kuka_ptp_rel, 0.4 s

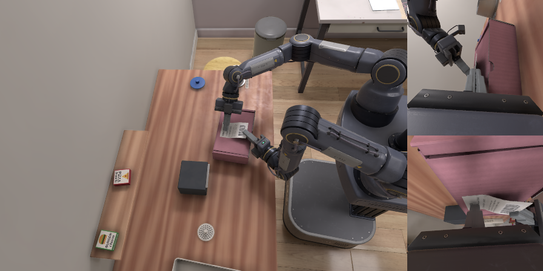R joints 28 93 79 62 111 -65 118, 619 -7 886, 3 68 -74, -100 1 -4, 0. L joints -15 76 -20 112 -31 -85 94, 530 8 889, 76 -64 -12, -16 0 -99, 0. Torso joints 571. Base. Camera 505 579 1904, 17 -46 -87, -97 -21 -8

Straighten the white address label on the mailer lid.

R: PTP_REL {A1 -0.03, A2 0.03, A3 0.01, A4 -0.12, A5 0.02, A6 -0.03, A7 -0.07}
R: GRIP(0.5)
L: PTP_REL {A1 -0.10, A2 -0.07, A3 0.08, A4 -0.05, A5 0.21, A6 0.30, A7 0.00}
L: GRIP(12.2)
